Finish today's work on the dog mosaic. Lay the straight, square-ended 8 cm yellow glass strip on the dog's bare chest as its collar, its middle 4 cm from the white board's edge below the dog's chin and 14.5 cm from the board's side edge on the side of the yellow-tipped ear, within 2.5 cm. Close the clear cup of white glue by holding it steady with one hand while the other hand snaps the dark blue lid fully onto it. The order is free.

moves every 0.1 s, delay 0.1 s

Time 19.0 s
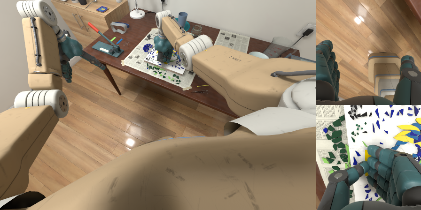C564 R511643420503600505546495589000t500491679i543509683m514509683r486509683l457508683e537568338 L394617365500600499595500531156t500597680i543407683m514407683r486407683l457407683e409579289

hold
hold
hold
hold
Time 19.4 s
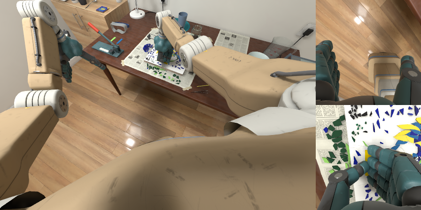C564 R511643420503600505546495589000t500491679i543509683m514509683r486509683l457508683e537569337 L394617365500600499595500531156t500597680i543407683m514407683r486407683l457407683e409579289

hold
R501497496t500520489i500492496m500492496r500492496l500492496
Rt500506496i500500498m500500498r500500498l500500498
R501497495t500492501i500507500m500507500r500507500l500507500
Rt500488502i500509501m500509501r500509501l500509501
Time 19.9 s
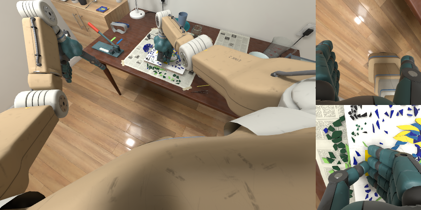C564 R511643420503600505546495589000t500491679i543510683m514510683r486510683l457509683e537568338 L394617365500600499595500531156t500597680i543407683m514407683r486407683l457407683e409579289

Rt500488502m500507501r500507501
Rt500492501
Ri500501500l500501500
Rt500496501
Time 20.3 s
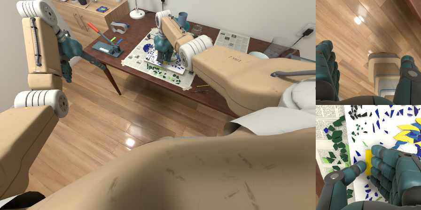C564 R511643420503600505546495589010t500481680i543517684m514517684r486517684l457517684e537568338 L394617365500600499595500531156t500597680i543407683m514407683r486407683l457407683e409579289

hold
hold
R501492494500500501500t500493501i500504500m500504500r500504500l500504500
R502486494t500486500i500510500m500510500r500510500l500510500
R507479495500498500500t500484500i500514500m500514500r500514500l500514500
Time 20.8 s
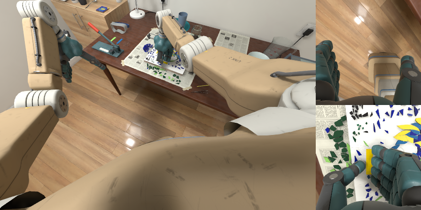C564 R511641419502600504546495589016t500477681i543519684m514519684r486519684l457519684e538569337 L395617365500600499595500531156t500597680i543407683m514407683r486407683l457407683e409579288

R513478495500497500500t500483500i500517500m500517500r500517500l500517500
R523481496500495500500t500483500i500518500m500518500r500518500l500518500
R532488496499492500500t500482500i500518500m500518500r500518500l500518500
R537493497499491500500t500480500i500518500m500518500r500518500l500518500
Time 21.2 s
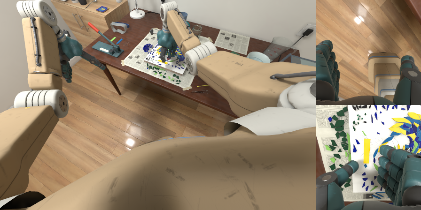C564 R518633419502600505540495592053t500460681i543539684m514539684r486539684l457539684e543573336 L394617365500600499595500531156t500597680i543407683m514407683r486407683l457407683e409579289

R538496497499491500500t500479500i500519500m500519500r500519500l500519500
R538498497499491500500t500479500i500519500m500519500r500519500l500519500
R539498497500491500500t500482499i500516499m500516499r500516499l500516499
R539499498500492500500
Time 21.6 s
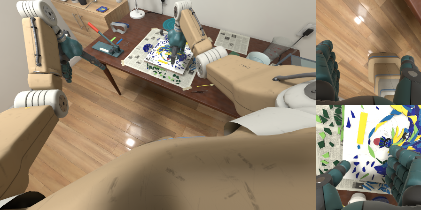C564 R534633418501600504526496596097t500438681i543561684m514561684r486561684l457561684e555577336 L394617365500600499595500531156t500597680i543407683m514407683r486407683l457407683e408579289

R538499498499492500500i500505500m500505500r500505500l500505500
R537498497499491500500
R538498497500491500500
R537498498500491500500
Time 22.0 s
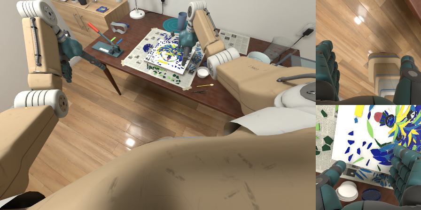C564 R551633418500600503513497599113t500430680i543569684m514569684r486569684l457569684e567578334 L394617365500600499595500531156t500597680i543407683m514407683r486407683l457407683e408579289

R537498497500491500500
R537498497500491499500
R538498497499492499500
R537498497499492500500
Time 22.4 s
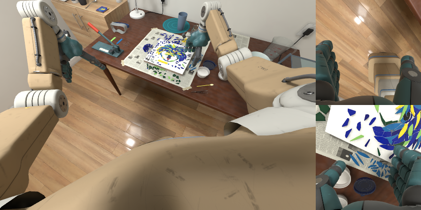C564 R568633418500600503498497600113t500429680i543569684m514569684r486569684l457569684e577577333 L394617365500600499595500531156t500597680i543407683m514407683r486407683l457407683e408579289

R537497498500491500500
R537497497500491500500
R537496497500492500500
R537497497500492499500
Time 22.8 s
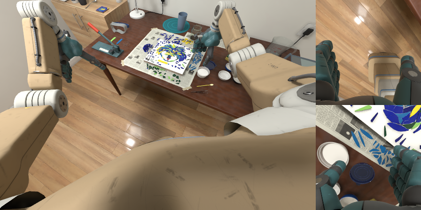C564 R584633418498600502485498599113t500429680i543569684m514569684r486569684l457569684e585572332 L394617365500600499595500531156t500597680i543407683m514407683r486407683l457407683e408579289

R536497497500491499500
R529500496500493499500
R522503496501495499500
R512505496
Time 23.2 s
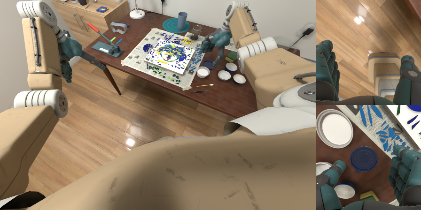C564 R599633417499600501473499596113t500429680i543569684m514569684r486569684l457569684e590567333 L394617365500600499595500531156t500597680i543407683m514407683r486407683l457407683e408579289

R504505497500499500500
R499502497
hold
hold
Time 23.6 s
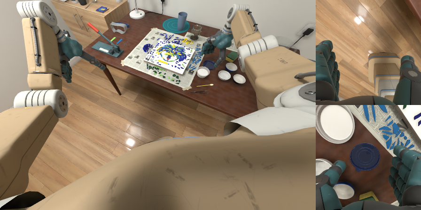C564 R601636417498600501471499596113t500429680i543569684m514569684r486569684l457569684e590566333 L394617365500600499595500531156t500597680i543407683m514407683r486407683l457407683e408579289

hold
hold
R499499496
R499500496
R499501495501500499500
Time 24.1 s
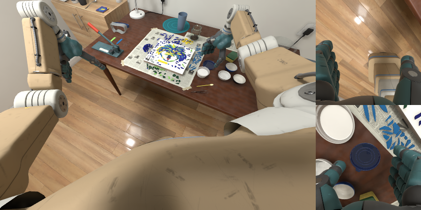C564 R601636417498600501471498596113t500429680i543569684m514569684r486569684l457569684e590567333 L394617365500600499595500531156t500597680i543407683m514407683r486407683l457407683e408579289

R499502494
R500503493501499500500
R500501494
R500502494
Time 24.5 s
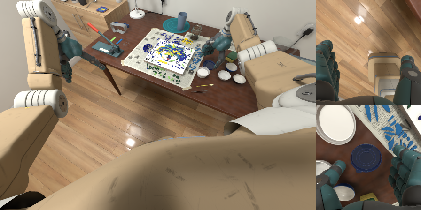C564 R601639416499600502470498595113t500429680i543569684m514569684r486569684l457569684e591569331 L394617365500600499595500531156t500597680i543407683m514407683r486407683l457407683e408579289

R499502495
R499502495
R500502495501499499500
R500502495
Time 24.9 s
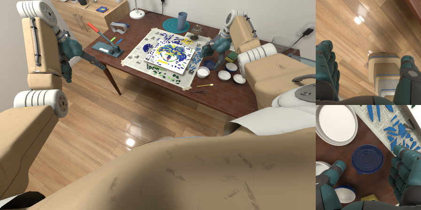C564 R601640415499600503470497595113t500429680i543569684m514569684r486569684l457569684e592571330 L394617365500600499595500531156t500597680i543407683m514407683r486407683l457407683e408579289

R499503496500500500500
R499502497
R499502498
R499502498
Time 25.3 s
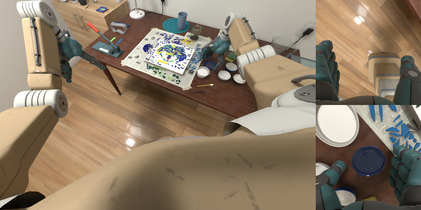C564 R602643415500600502470498595113t500429680i543569684m514569684r486569684l457569684e592572329 L394617365500600499595500531156t500597680i543407683m514407683r486407683l457407683e408579289

R499503497
R499502497
R500502497
R499502497
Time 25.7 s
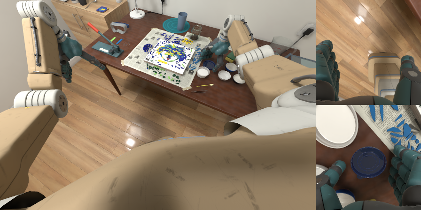C564 R601645415500600502469498595113t500429680i543569684m514569684r486569684l457569684e591572330 L394617365500600499595500531156t500597680i543407683m514407683r486407683l457407683e408579289

R499503496
R499503496
R499503497
R499502497
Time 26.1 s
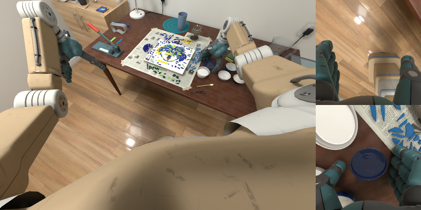C564 R602647415500600502470498595114t500429680i543569684m514569684r486569684l457569684e590573330 L394617365500600499595500531156t500597680i543407683m514407683r486407683l457407683e408579289

R499497496
hold
hold
hold
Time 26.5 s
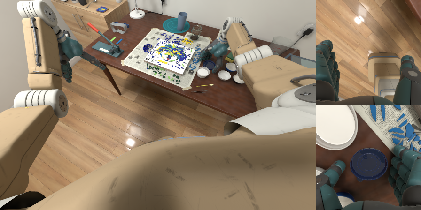C564 R602647415500600502469498595114t500429680i543569684m514569684r486569684l457569684e590573330 L394617365500600499595500531156t500597680i543407683m514407683r486407683l457407683e408579289

R499497497
hold
Rt500500501
R499496497
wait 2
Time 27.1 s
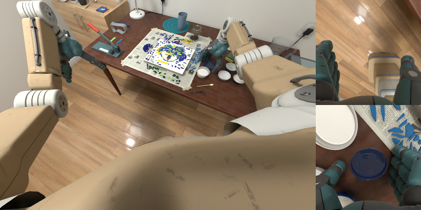C564 R601647415500600502469498595114t500428680i543569684m514569684r486569684l457569684e590573330 L394617365500600499595500531156t500597680i543407683m514407683r486407683l457407683e408579289

hold
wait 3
R499496496
hold
R499497497
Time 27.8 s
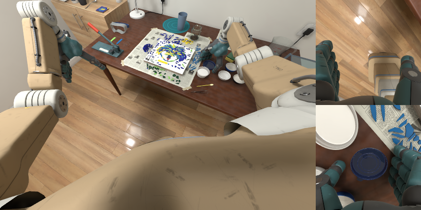C564 R602647414500600503469498595114t500428681i543569684m514569684r486569684l457569684e591573330 L394617365500600499595500531156t500597680i543407683m514407683r486407683l457407683e408579289

hold
Rt500501500i500498500m500498500r500498500l500498500
Rt500507500i500492500m500492500r500492500l500492500
Rt500511500i500489500m500489500r500489500l500489500
Rt500511500i500489500m500489500r500489500l500489500
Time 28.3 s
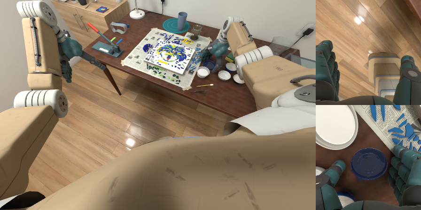C564 R602647415500600503470498595113t500429681i543568684m514568684r486568684l457568684e591573330 L394617365500600499595500531156t500597680i543407683m514407683r486407683l457407683e408579289

Rt500511500i500489500m500489500r500489500l500489500
Rt500511500i500489500m500489500r500489500l500489500
Rt500499500i500488500m500488500r500501500l500488500
Ri500488500m500502500l500488500
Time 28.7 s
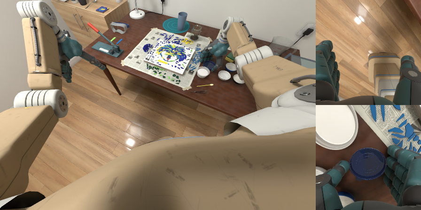C564 R601647415500600503469497595090t500439681i543554684m514554684r486554684l457554684e591573330 L394617365500600499595500531156t500597680i543407683m514407683r486407683l457407683e408579289

Ri500488500l500488500
Rt500505499i500500499m500501499r500501499l500500499
Rt500509500i500499499m500500499r500500499l500499499
Rt500513500i500497499m500498499r500498499l500497499
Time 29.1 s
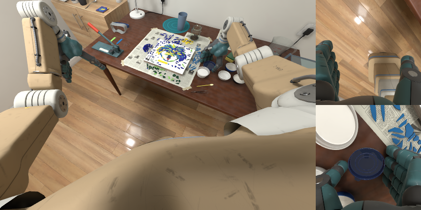C564 R601647415500600502470498595090t500436680i543552684m514552684r486552684l457552684e591573330 L394617365500600499595500531156t500597680i543407683m514407683r486407683l457407683e408579289

Rt500511500
Rm500495500r500495500
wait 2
R499491497 L503498499500499498500t500494500i500506500m500506500r500506500l500506500
R499484497 L506498500500498497500t500489500i500511500m500511500r500511500l500511500
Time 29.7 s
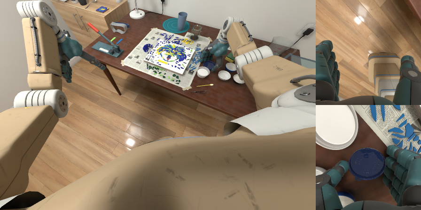C564 R601647414500600502469498595089t500438680i543553683m514553683r486553683l457553683e591573330 L394617365500600499595500531156t500596680i543407683m514407683r486407683l457407683e408579289

R499476497 L511497502500496495500t500488500i500512500m500512500r500512500l500512500
R498471496 L517496502499495492500t500490500i500511500m500511500r500511500l500511500
R493471495500503502500 L520495502499494490500t500490499i500511500m500511500r500511500l500511500
R485477494500507504500 L521494502499494489500t500491500i500504500m500504500r500504500l500504500
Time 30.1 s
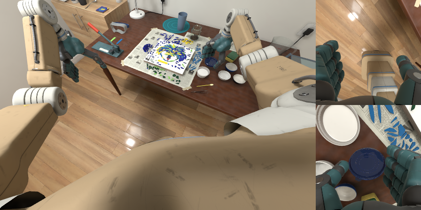C564 R601637414500600503470497595089t500438680i543553683m514553683r486553683l457553683e594572328 L400616367510599498592491537137t500584681i543421684m514421684r486421684l457421684e408577290

R475483492500511506500 L521494503499493489500t500497500i500504500m500504500r500504500l500504500
R468488490499514508500 L522494503499493489500t500497500i500503500m500503500r500503500l500503500
R465492488499515510500 L522495503499494489500t500499500i500501500m500501500r500501500l500501500
R464492488499515510500 L522495503499494489500t500489501i500504500m500504500r500504500l500504500
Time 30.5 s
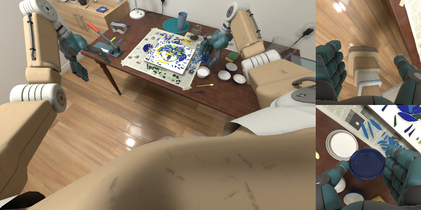C564 R589631411491599504488495599089t500438680i543553683m514553683r486553683l457553683e597574326 L411614369526596498585478547125t500578681i543427684m514427684r486427684l457427684e408575292

R464492488499516510500 L522495503499493488500t500498500i500501500m500501500r500501500l500501500
R464492489499516510500 L522495503499493488500t500494501i500503500m500503500r500503500l500503500
R464492488499516510500 L522495503499493489500t500502499i500499500m500499500r500499500l500499500
R464492488500515510500 L522495503499493489500
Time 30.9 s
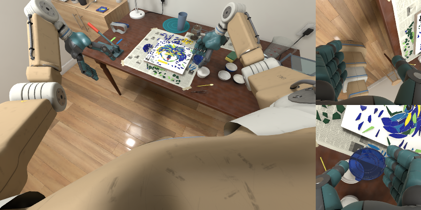C564 R573628407478597507513496599089t500438680i543553683m514553683r486553683l457553683e599579321 L421613371542591500575465556119t500573682i543429684m514429684r486429684l457429684e409574292

R464492488500515510500 L522496502499493489500i500499500m500499500r500499500l500499500
R464492489499515510500 L522496502499493489500
R463492489499515510500 L523495503500493489500
R464492489500515510500 L522495503500493489500
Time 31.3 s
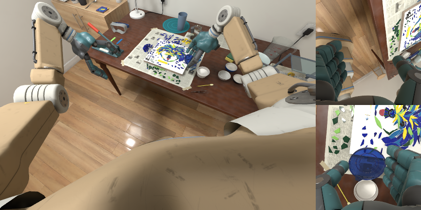C564 R557625403467594513536500593089t500438680i543553683m514553683r486553683l457553683e601584317 L431611374556582504561455565121t500575681i543428684m514428684r486428684l457428684e410576292

R464492488499515510500 L522496502499494489500
R464492488499515510500 L523496502499494488500
R464491489500516510500 L523495503499493488500
R464492488500515510500 L522496503499493489500
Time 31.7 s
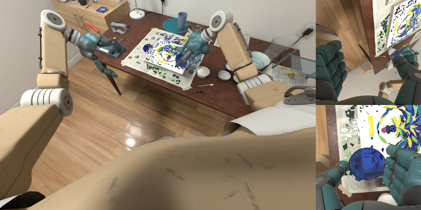C564 R541623398459589521557507582089t500438680i543553683m514553683r486553683l457553683e599590312 L442610376569572509546447571122t500575681i543428684m514428684r486428684l457428684e411579290

R464492488499515510500 L523495503499493489500
R464492489499515509500 L523495503499493489500
R464492489500515509500 L522496502499493489500
R463492488500515510500 L522496502500493489500
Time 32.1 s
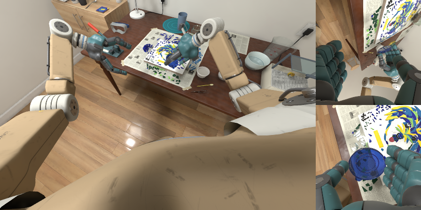C564 R525620394453583531573516566089t500438680i543553683m514553683r486553683l457553683e594598307 L452608378578560516529442576122t500575681i543428684m514428684r486428684l457428684e414584288

R463492488499515510500 L523497502499494489500
R464492489499515509500 L522497503499494490500
R464493488500515509500 L522499503500495492500
R463493488500515509500 L521501503500496494500
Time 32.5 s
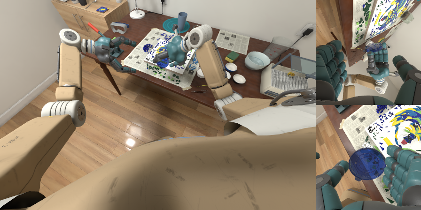C564 R509617390451576542584528547089t500438680i543553683m514553683r486553683l457553683e581608302 L463608381585548523512440579122t500575681i543428684m514428684r486428684l457428684e418590285

R464492489500514509500 L519503503
R466492490500513508500 L516505503
R473494491500511507500 L512504501
R482495493500508505500 L507502500
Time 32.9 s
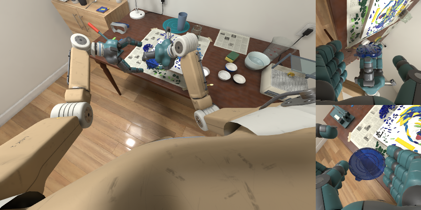C564 R494615386451570553587540528089t500438680i543553683m514553683r486553683l457553683e559616292 L471610383586544525508440580122t500575681i543428684m514428684r486428684l457428684e424593285

R492497496 L504500499
L502499499
R500499499500500500500
hold
